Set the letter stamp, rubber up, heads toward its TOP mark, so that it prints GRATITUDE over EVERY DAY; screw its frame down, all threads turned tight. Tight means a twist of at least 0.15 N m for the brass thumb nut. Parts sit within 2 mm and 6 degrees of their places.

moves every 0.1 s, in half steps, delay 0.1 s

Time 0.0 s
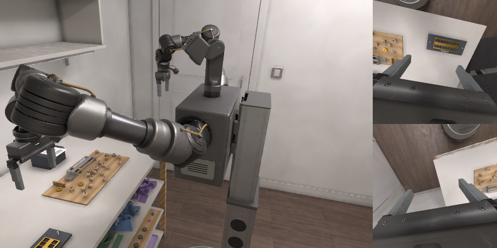C523 R467603606500600500471500404110e529522607 L390614407500600500471500404110e432540363

hold
B500500494
B500500480
R501500502 B500500462
R504502505 L500498506 B500500447
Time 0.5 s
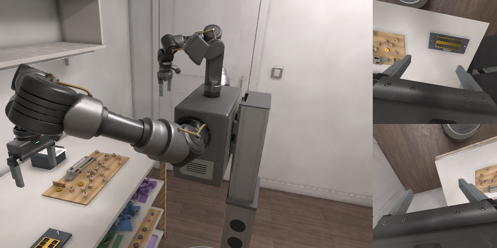C523 R474603609500600500466500406110e537521607 L386614414500600500466500406110e426540369

L501498507 B500500438
B500500437
B500500446
B500500461
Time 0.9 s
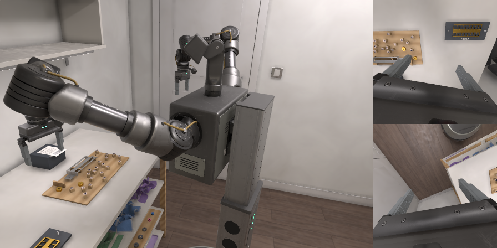C523 R501603619500600500450500413110e561522605 L379614443500600500450500413110e410539390

B500500480
R496498495 L498502494
L498502494
L499500496
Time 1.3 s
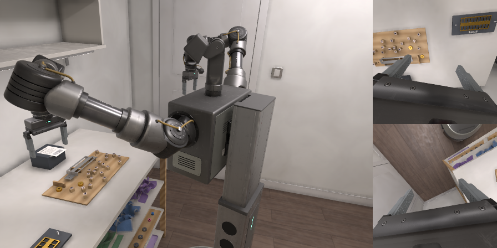C523 R506603619500600500447500415110e566522604 L378614447500600500447500415110e408540394

hold
R501500502
hold
hold
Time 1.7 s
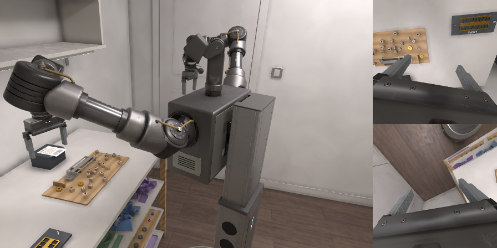C523 R505603619500600500447500415110e566522604 L378614447500600500447500415110e408540394

hold
L500524494500510500500e503498495
L501550486500522500500e500510487
L503586476500536500500e491534477
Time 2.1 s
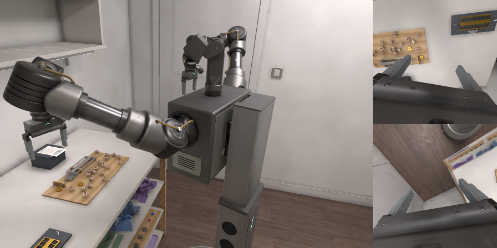C523 R505603619500600500447500415110e565522604 L378618446500600500442500419110e408540393

L503612469500548500500
L503630463500554500500
L502636459502558499500
L506632451502558499500e487590456
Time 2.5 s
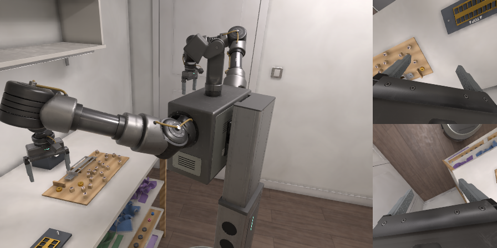C523 R505603619500600500447500415110e566522604 L379643439501600500417500444110e404553388

L508626435501560502500e498596442
L510608413501560502500e515598425
L510586392501560502500e534580413
L512556372501558502500
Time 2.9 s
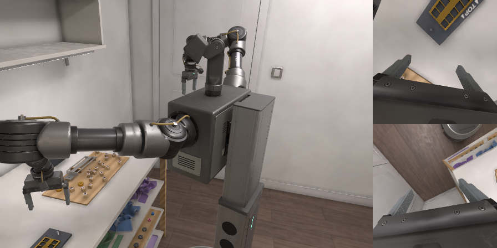C523 R505603619500600500447500415110e566522604 L381665423501600500401501483110e406571374

L513532363501558502500
L514516368498554501500
L513516376498546501500
L510522413498528501500
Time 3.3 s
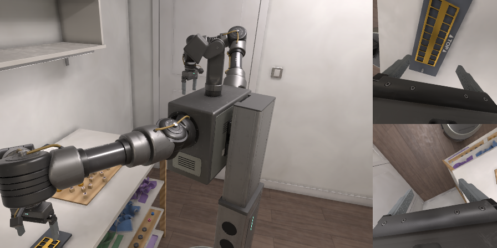C523 R505603619500600500447500415110e566522604 L383670397500600500402500520110e421581354

L504528446
L500520479
L500508494499500498500
hold
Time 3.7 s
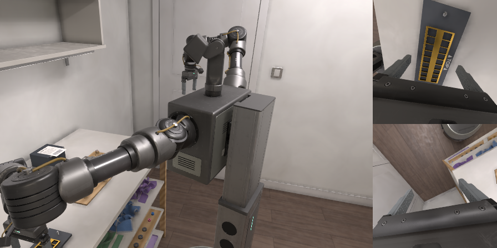C523 R505603619500600500447500415110e566522604 L384674389500600500403500525110e424584351

hold
hold
L501516502
L501532502
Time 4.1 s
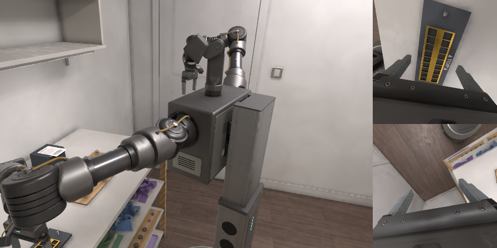C523 R505603619500600500447500415110e566522603 L384675390500600500403500525110e424583351

L501534502
L500526500
Re500500500 L500516500e500510500
L502510499
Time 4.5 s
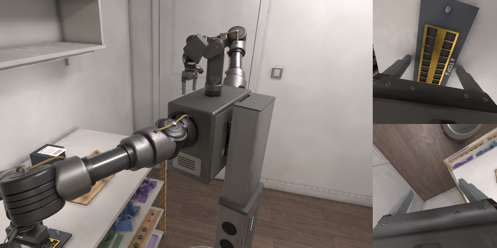C523 R505603619500600500447500415110e566522603 L384681390500600500403500525110e423584352

hold
hold
hold
L501500502500500500473
hold
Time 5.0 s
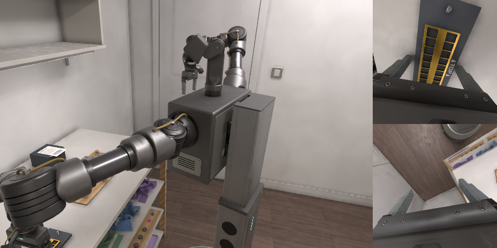C523 R505603619500600500447500415110e566522603 L384681390500600500403500525108e423585352

L500500500
hold
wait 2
L505498506
L513494515
